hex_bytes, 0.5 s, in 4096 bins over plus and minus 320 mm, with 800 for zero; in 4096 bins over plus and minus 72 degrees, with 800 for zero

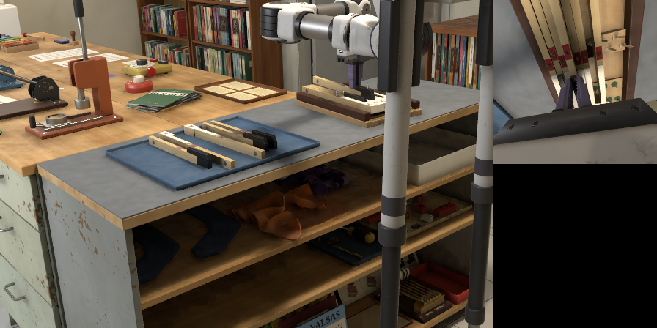R 303 479 1993, -1 100 3, 86 -1 51, 10. Camera 573, -2 34 94, 100 5 0

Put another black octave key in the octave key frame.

8017FB86C8047CE801C5B
